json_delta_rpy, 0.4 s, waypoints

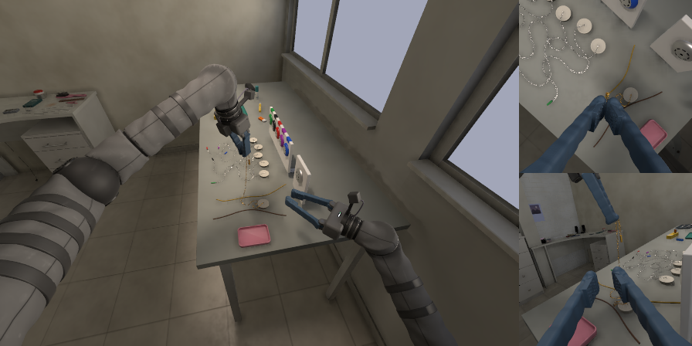R 525 -128 955, 62 78 0, 78 -62 0, 20. L 675 15 1027, 24 -20 -95, -74 -67 -4, 0. Camera 104 -5 1434, 75 -4 -66, -5 -100 0

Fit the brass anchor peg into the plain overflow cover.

{"right": {"position": {"x": -0.1, "y": 0.0, "z": 0.1}}, "left": {"position": {"x": -48.4, "y": -41.2, "z": -3.3}, "rotation": {"roll": 5.5, "pitch": -2.3, "yaw": -26.8}}}
